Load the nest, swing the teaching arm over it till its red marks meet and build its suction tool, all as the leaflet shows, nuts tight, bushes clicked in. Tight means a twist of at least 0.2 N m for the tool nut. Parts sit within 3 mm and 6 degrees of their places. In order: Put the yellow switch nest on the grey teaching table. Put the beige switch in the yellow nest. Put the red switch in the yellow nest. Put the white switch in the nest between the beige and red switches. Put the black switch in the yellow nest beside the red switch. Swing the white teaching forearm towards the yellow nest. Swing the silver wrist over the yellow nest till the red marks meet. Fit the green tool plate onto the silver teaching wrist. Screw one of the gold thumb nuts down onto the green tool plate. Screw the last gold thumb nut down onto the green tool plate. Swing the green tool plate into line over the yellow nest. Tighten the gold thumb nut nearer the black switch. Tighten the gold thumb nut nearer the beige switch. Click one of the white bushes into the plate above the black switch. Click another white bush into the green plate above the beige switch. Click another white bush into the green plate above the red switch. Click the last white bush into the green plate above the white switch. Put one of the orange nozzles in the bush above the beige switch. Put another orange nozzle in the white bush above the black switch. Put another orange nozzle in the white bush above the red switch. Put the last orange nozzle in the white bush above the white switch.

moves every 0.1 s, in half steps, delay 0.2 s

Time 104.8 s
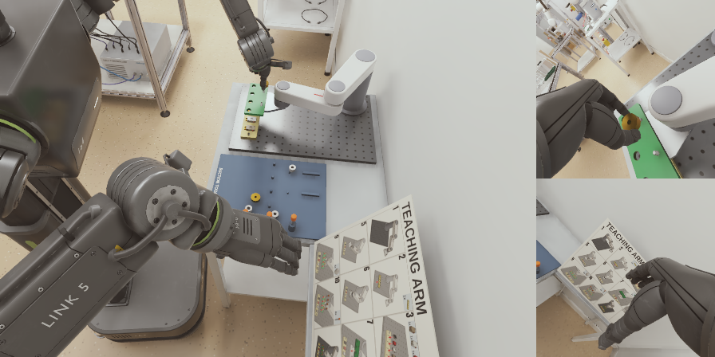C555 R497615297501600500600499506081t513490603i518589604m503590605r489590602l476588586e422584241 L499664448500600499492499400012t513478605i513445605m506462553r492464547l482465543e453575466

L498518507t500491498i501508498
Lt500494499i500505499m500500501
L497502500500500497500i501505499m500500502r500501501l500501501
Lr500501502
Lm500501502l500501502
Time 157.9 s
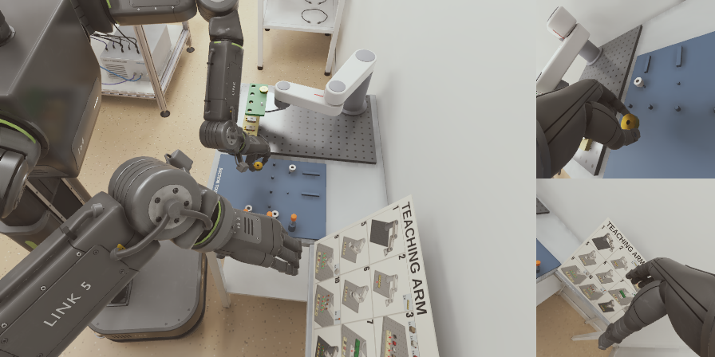C555 R497615297500600500600500506081t513490603i518589604m503590605r489590602l476588586e422583241 L496686392500600499423499436010t513477604i513444605m506463555r492466549l482466544e472594435

L506428652503430500500e456432578
L506430649503432500500e450450587
L504444637501438501500t500489497r500499499l500499500e451468579
L503464619501446501500e459484567
L502490589501460501500e475500543
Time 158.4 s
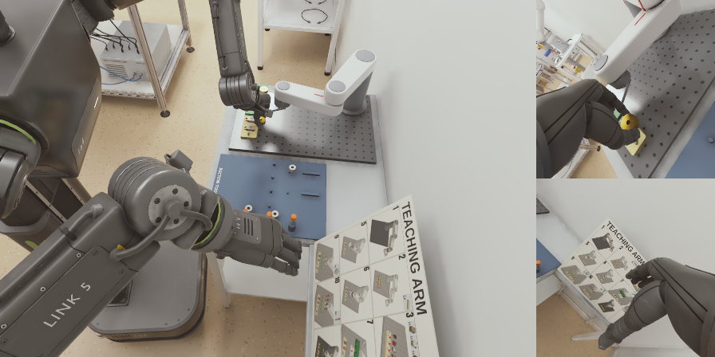C555 R497615297500600500600500506081t513490603i518589604m503590605r489590602l476588586e422583241 L498672422500600500461500408011t513477604i513444605m506462553r492466548l482466543e464577450

R497498500 L502510554e492512518
L499520525
L498516510501496499500
L497506503
hold
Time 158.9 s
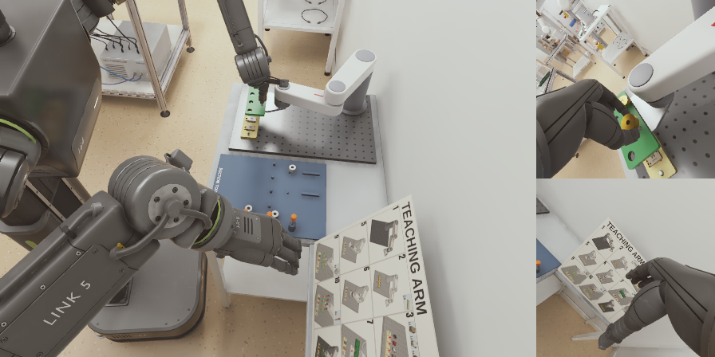C555 R497615297500600500600500506081t513490603i518589604m503590605r489590602l476588586e422583241 L498670439499600500485500401011t513477604i513444605m506462553r492465547l482465543e459577459

hold
hold
hold
L497502500501500501500
L496504498
L496508498
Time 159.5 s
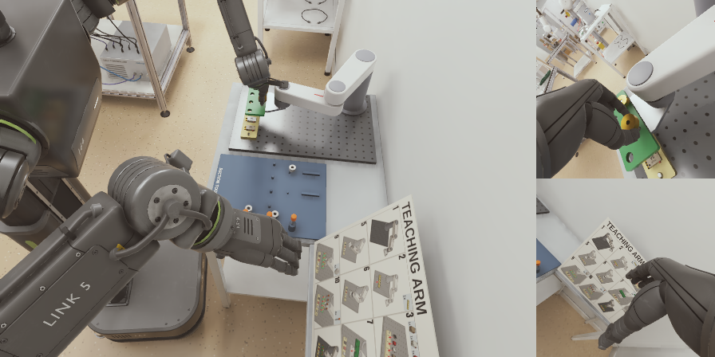C555 R497615297500600500600500506081t513490603i518589604m503590605r489590602l476588586e422583241 L498671439500600500486500401011t513477604i513444605m506462553r492465547l482465543e459577459

L496512498501500501500
L497514500
L499512501
L499508501
hold
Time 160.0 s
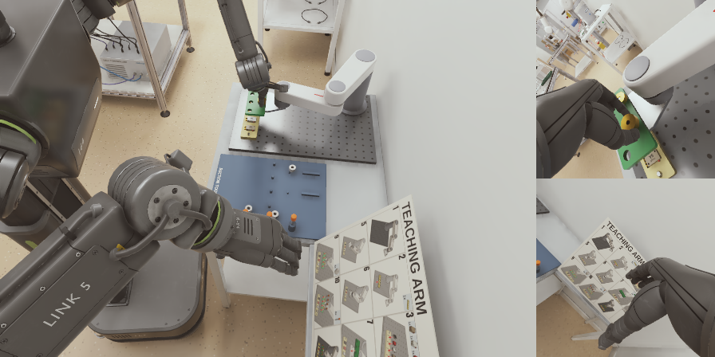C555 R497615297500600500600500506081t513490603i518589604m503590605r489590602l476588586e422583241 L498673439499600501486501401011t512477604i513444605m506462553r492465547l482465543e460579458

L499502501
hold
hold
hold
L497500503497504497500
L494500503496518496500
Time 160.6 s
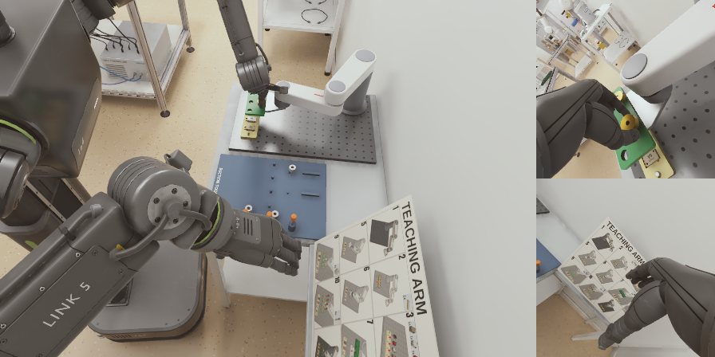C555 R497615297500600500600500506081t513490603i518589604m503590605r489590602l476588586e422583241 L498674439499600501486501401011t512477604i513444605m506462553r492465547l482465543e461579458

L494498503497558497500
L494498500499602499500e458492557
L494498500500636500500e431508590
L494498500499652499500e398538622
L496498501499658499500e366564641
